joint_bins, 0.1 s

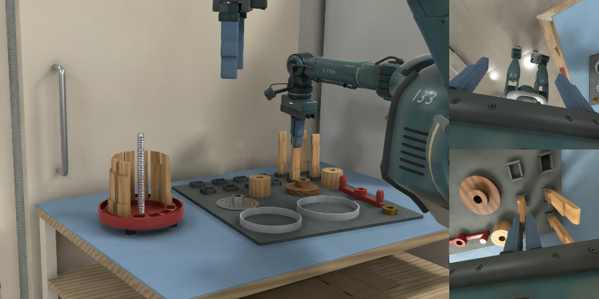R joints 99 91 -96 50 -94 90 -72, 286 -759 126, 2 -5 -100, 53 -85 5, 7. L joints 151 25 -119 87 -38 97 -130, 397 125 415, 0 0 -100, 0 -100 0, 110. Torso joints 396. Base. Camera 326 1071 508, 8 -97 -22, -100 -9 2

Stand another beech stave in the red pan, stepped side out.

128 128 128 128 127 129 128 0 128 128 128 128 128 128 128 255 128 128 128 128
